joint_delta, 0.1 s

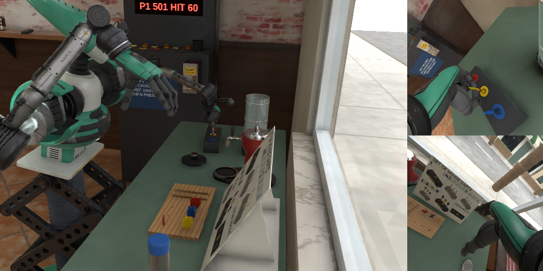R joints 111 79 -49 117 92 -106 36, 403 -326 406, 0 0 -100, 100 0 0, 96, tips 15 -12 123, 21 106 124, 4 106 125, -13 107 122, -28 104 102. L joints 111 77 -111 110 57 -99 111, 457 454 79, -11 2 -99, -18 -98 0, 0, tips 18 -37 105, 19 -55 106, 6 -43 72, -10 -40 63, -21 -39 57. Torso joints 198. Base. Camera 662 -1153 669, -14 92 -36, 99 16 2

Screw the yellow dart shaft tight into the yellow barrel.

Rt500500500 L498515499516479525463500t501492497i501507498m500500497r500500497l501500498 B500500500
